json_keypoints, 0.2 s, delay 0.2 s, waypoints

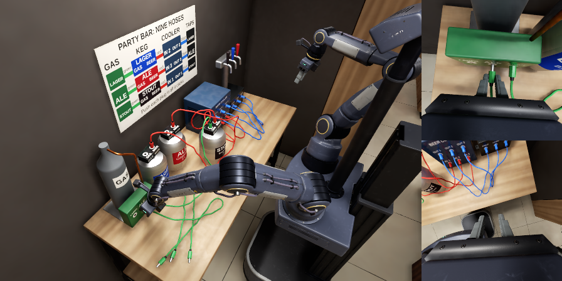R 276 -331 1163, 25 -5 -97, -21 -98 0, 31. L 602 451 849, 42 0 -91, 0 -100 0, 15. Base. Camera 106 814 1759, 36 -64 -68, -86 -50 1
{"right": {"points": [246.2, -325.0, 1278.8, 281.3, -306.7, 1162.7, 270.9, -356.3, 1162.8]}, "left": {"points": [550.8, 451.4, 958.2, 601.5, 433.8, 849.5, 601.6, 468.5, 849.5]}, "base": [0.0, 0.0, 0.000]}

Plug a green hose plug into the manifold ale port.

{"right": {"points": [246.0, -325.4, 1278.8, 281.0, -307.0, 1162.7, 270.6, -356.7, 1162.8]}, "left": {"points": [561.2, 450.8, 957.4, 612.3, 441.0, 848.8, 612.3, 461.0, 848.8]}}
